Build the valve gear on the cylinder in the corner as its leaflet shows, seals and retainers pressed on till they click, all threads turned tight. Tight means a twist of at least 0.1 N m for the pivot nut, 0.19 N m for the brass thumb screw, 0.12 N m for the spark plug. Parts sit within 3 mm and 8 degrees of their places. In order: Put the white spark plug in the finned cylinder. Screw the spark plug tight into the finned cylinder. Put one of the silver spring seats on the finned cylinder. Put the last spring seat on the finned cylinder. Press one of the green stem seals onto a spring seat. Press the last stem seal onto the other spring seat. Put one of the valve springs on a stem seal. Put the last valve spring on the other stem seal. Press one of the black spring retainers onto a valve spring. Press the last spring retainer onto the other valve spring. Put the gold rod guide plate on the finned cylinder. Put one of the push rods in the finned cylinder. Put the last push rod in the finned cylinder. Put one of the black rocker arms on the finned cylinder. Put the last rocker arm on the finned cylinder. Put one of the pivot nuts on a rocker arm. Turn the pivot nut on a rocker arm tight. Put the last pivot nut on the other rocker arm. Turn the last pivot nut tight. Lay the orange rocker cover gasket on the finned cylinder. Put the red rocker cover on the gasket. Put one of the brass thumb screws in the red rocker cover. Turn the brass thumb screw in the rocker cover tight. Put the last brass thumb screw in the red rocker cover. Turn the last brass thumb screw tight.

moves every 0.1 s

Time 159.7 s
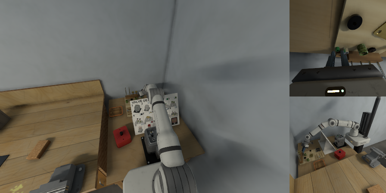C539 R488689476472583549413500450018e515598365

hold
hold
R500502501
R500505501500499500500
R500507500
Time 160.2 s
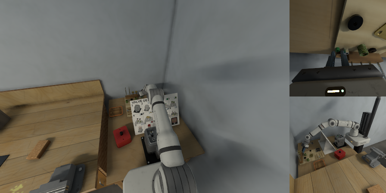C539 R488690477472583548413500450018e515600366

R501506500
hold
hold
hold
R500500500500500500482
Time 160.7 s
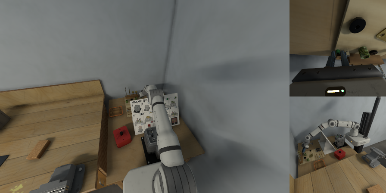C539 R488692477472583548414500450018e515601366

hold
hold
hold
hold
